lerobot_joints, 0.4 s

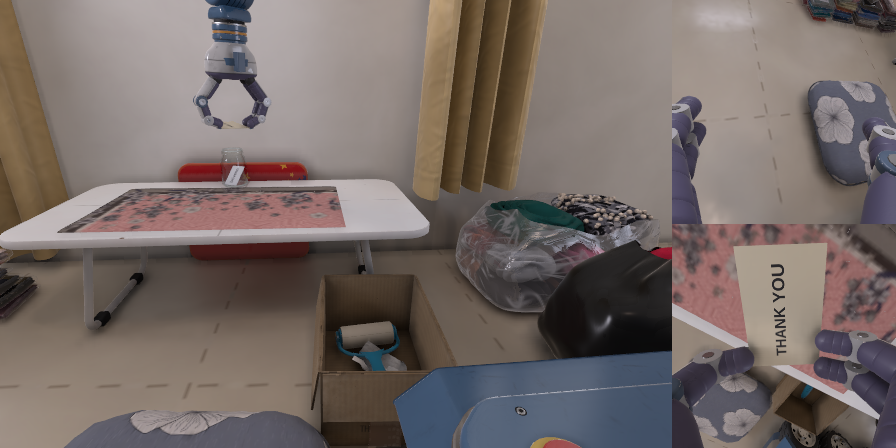R joints 102 48 37 -9 -56 105, 530 -674 427, 6 -5 -100, -84 -54 -2, 44, tips 0 -31 131, 12 30 132, -12 30 132. L joints 106 27 112 -47 51 96, 522 238 354, 66 -39 -64, -29 -92 27, 126, tips 0 75 145, 12 -74 147, -12 -74 147. Torso joints 316. Camera 393 57 504, -8 -93 -36, -100 8 0
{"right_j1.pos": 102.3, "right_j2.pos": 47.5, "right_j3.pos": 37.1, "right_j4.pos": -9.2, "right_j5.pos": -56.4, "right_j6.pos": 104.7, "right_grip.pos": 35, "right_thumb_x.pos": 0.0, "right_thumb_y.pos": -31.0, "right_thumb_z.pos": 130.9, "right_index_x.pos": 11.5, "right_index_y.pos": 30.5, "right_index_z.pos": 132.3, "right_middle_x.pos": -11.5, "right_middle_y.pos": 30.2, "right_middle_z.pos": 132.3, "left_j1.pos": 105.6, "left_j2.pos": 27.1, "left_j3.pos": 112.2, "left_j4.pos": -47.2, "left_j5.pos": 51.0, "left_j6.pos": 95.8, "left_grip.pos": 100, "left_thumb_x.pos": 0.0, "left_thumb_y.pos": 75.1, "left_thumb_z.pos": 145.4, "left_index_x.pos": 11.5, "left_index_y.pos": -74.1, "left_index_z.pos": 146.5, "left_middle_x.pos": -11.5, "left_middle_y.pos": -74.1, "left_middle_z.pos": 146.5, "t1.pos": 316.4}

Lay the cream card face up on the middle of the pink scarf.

{"right_j1.pos": 103.2, "right_j2.pos": 47.7, "right_j3.pos": 37.5, "right_j4.pos": -9.9, "right_j5.pos": -56.7, "right_j6.pos": 105.0, "right_grip.pos": 23, "right_thumb_x.pos": 0.0, "right_thumb_y.pos": -23.5, "right_thumb_z.pos": 128.3, "right_index_x.pos": 11.5, "right_index_y.pos": 25.2, "right_index_z.pos": 131.2, "right_middle_x.pos": -11.5, "right_middle_y.pos": 25.0, "right_middle_z.pos": 131.1, "left_j1.pos": 106.6, "left_j2.pos": 27.4, "left_j3.pos": 112.9, "left_j4.pos": -47.1, "left_j5.pos": 50.5, "left_j6.pos": 95.5, "left_grip.pos": 100, "left_thumb_x.pos": 0.0, "left_thumb_y.pos": 75.1, "left_thumb_z.pos": 145.4, "left_index_x.pos": 11.5, "left_index_y.pos": -74.1, "left_index_z.pos": 146.5, "left_middle_x.pos": -11.5, "left_middle_y.pos": -74.1, "left_middle_z.pos": 146.5, "t1.pos": 273.0}
